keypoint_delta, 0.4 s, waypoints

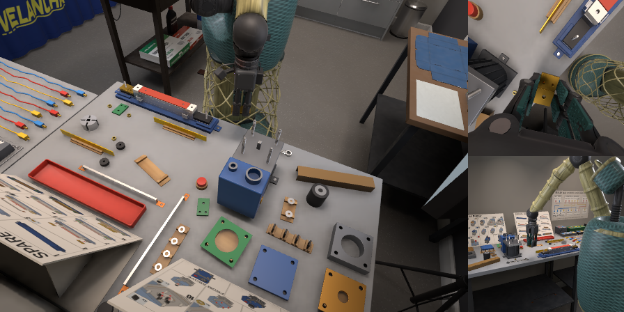R 65 543 630, 1 100 0, 2 0 100, 32. Base. Camera 668, 6 78 62, 100 -8 0

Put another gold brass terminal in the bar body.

R399522531491499535505499469 B500500500
